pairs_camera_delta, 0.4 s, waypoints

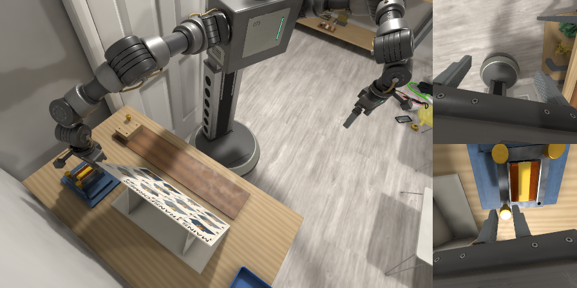R -443 86 882, -7 57 82, -89 -41 21, 26. L 516 -95 866, -7 57 82, -84 42 -36, 110. Base. Camera 901, 7 -57 -82

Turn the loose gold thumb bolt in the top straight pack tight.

R: position x=-1 y=+0 z=+0 rotation rx=+3.0 ry=-25.0 rz=-36.3 grip=-26 | L: position x=+0 y=+0 z=+0 | base forward=+0 left=+0 turn_left=+0.0
